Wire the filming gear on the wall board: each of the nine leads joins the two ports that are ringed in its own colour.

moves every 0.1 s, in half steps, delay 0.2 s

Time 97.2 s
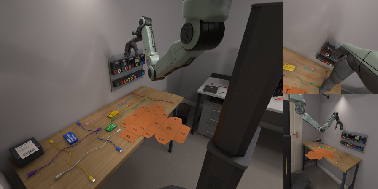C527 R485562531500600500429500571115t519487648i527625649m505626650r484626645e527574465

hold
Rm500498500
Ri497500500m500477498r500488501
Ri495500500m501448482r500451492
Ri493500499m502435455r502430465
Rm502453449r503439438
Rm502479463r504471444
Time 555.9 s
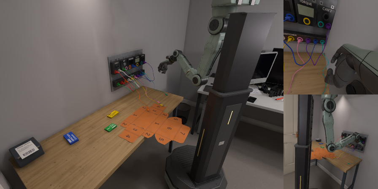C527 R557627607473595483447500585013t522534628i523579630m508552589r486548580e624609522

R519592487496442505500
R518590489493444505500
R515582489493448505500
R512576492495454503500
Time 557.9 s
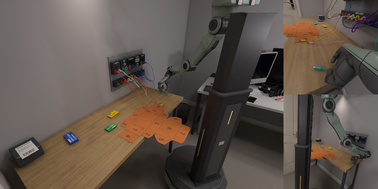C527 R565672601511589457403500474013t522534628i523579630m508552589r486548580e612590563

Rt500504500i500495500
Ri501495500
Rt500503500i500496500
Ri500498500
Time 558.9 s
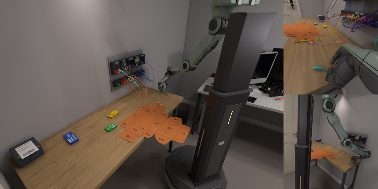C527 R565672601511589457403500475003t522539627i524570629m508552588r486548579e612590563

R509510481500486500500t500500501i500502501m500500501
R514518472500480500500
R512522471500480500500
R510524477500484500500
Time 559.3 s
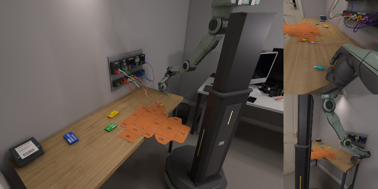C527 R567673598514590458405500468003t522540628i524572630m508552589r486548579e611590562

R505524488500492500500
R501520498
hold
hold
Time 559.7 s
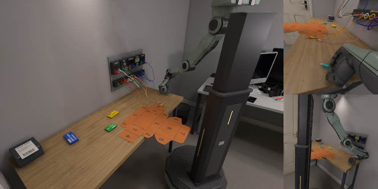C527 R569679594518590459409500459003t522540629i524572631m508552590r486548579e610589564

hold
Rt499503500i500497500
Rt499505500i500495500
hold
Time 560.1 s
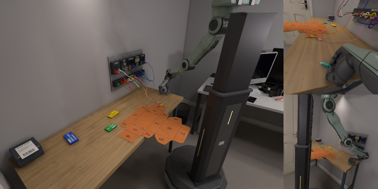C527 R569679595518590459409500459002t523541628i524572631m508552590r486548579e610589564

Ri500495500
Rt499502501i500495500
Rt499502501
Rt500503501i501495500
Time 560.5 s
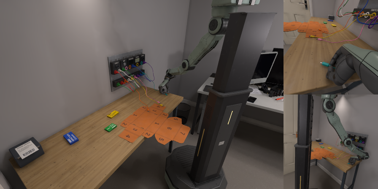C527 R569679595518590460409500459000t523545628i525566631m508552590r486548579e610589564

Rt499504500i501495499
Rt499504500i501495499
Rt500504498i501495497
Rt501515491i503484489m500500497r500500498
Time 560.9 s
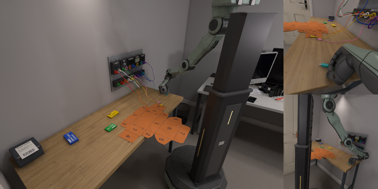C527 R569679595518590460409500459000t523546629i525564632m508552590r486548579e610589564

Rt504526482i506475480m500500496r500500496
R500500500500504500500t504530478i506472476
R499492504500516500500t504529479m500500496r500500496
R498480509500528500500t504528480i506474478m500500496r500500497
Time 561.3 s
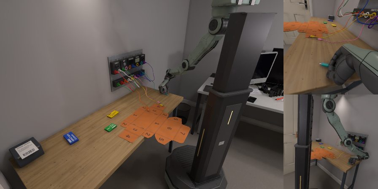C527 R568679595518590459408500460000t523547628i525563631m508552586r486548576e610589563

R498472511500534500500t503524484i505476482r500500497
R495470512500538500500t502520487i504479485m500500496r500501497
R492466512502542501500t502518489i504481487m500500496r500501497
R489460509503544500500t503523485i505478483r500501497
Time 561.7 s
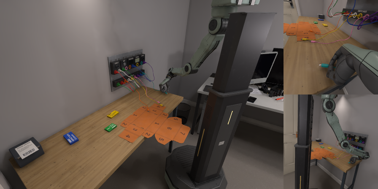C527 R567673597507590457401500484000t523548628i525563631m508552582r486549572e616596554

R486456507504544501500t504525483i506475481m500500497r500501497
R486454504506542500500t504528480i506473478m500501497r500501497
R485450503506544500500t505529479i507472476r500501498
R482446506507546498500m500501498r500502499
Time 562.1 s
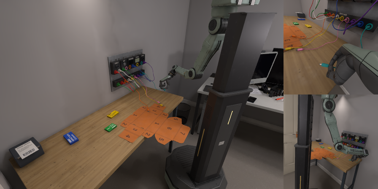C527 R564664599493591460401500517000t523548628i525563631m508553577r486550568e621604539

R482444506507550498500
R480442504507554498500
R478438504507556495500
R476436506505556494500
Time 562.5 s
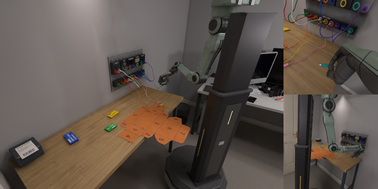C527 R559651601481593470415500553000t523549628i525562631m508554575r486552567e625608525

R476438506503556497500
R474438509503556500500
R470438511502556501500
R467438511497556503500
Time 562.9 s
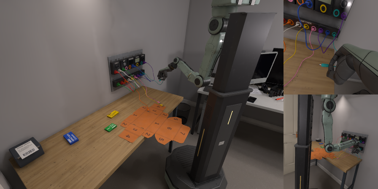C527 R554637603473595483445500584000t523549628i525562631m508554575r486552567e625609516

R465438512498556506500
R464438514499556507500
R463438515499556507500
R463438515501556508500
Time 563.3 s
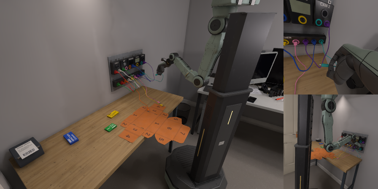C527 R546623606465593495486500599000t523549628i525562631m508554575r486552567e621609518

R461436517501556508500
R460438516501556508500
R457444519502556507500
R451458526502550507500
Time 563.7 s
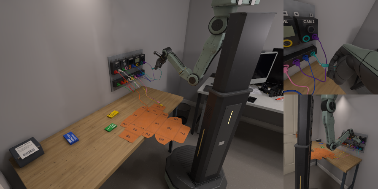C527 R537609610460591512529500596000t523549628i525562631m508554575r486552567e609606525

R444474534502542504500
R444490537502534501500
R449500538500526500500
R457504531500520500500
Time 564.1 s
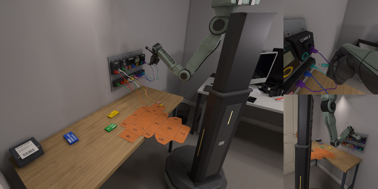C527 R526602618463589527559500581000t523549628i525562631m508554575r486552567e592598533

R468504525500514500500
R484502512500506500500
Rt504526482i506474479
Rt503522485i505477482m500501498r500501498
